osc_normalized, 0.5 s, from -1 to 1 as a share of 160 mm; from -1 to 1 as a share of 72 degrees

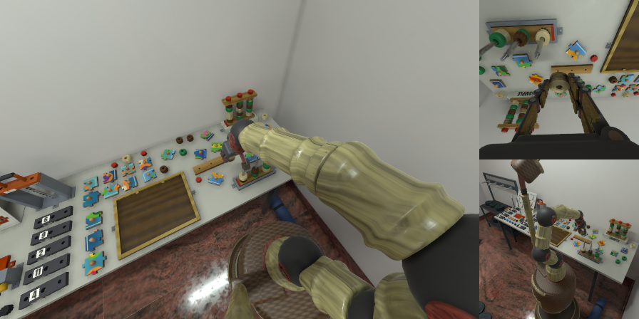R 459 155 244, 41 14 -90, -32 95 0, 42. Base. Head -9 56. Camera 43 181 825, 55 -9 -83, -16 -99 0

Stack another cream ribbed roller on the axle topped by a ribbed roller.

[-0.131, -0.316, -0.008, 0.000, 0.000, 0.000, 0.51, 0.000, 0.000, 0.000, 0.000, 0.000]
